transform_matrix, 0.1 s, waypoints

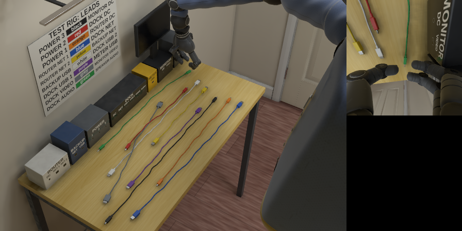R 858 -656 60, -5 -20 -98, 97 -24 1, 23, tips 0 -24 158, 15 25 160, -15 17 158. Base. Camera -13 810 1370, 39 -61 -69, -84 -55 0
matrix: 0.240 0.970 -0.046 0.858 0.948 -0.244 -0.202 -0.656 -0.207 0.005 -0.978 0.060; gripper: 0.023; thumb: 0.000 -0.024 0.158; index: 0.015 0.025 0.160; middle: -0.015 0.017 0.158
base: 0.000 0.000 0.000

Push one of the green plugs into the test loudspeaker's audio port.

matrix: 0.255 0.965 -0.057 0.864 0.945 -0.261 -0.196 -0.658 -0.204 -0.004 -0.979 0.065; gripper: 0.035; thumb: 0.000 -0.024 0.159; index: 0.015 0.031 0.160; middle: -0.015 0.037 0.160
